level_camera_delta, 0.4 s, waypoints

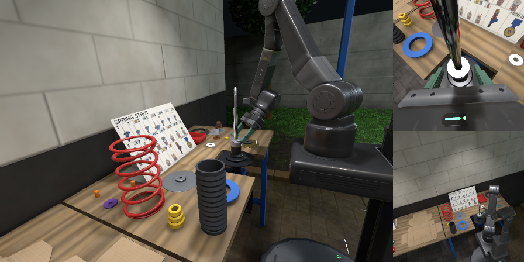R 174 298 807, -68 71 -19, -26 0 97, 74. Base. Camera 418, -2 30 95, 100 8 0

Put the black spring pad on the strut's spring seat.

R520470570500500500460 B500500500
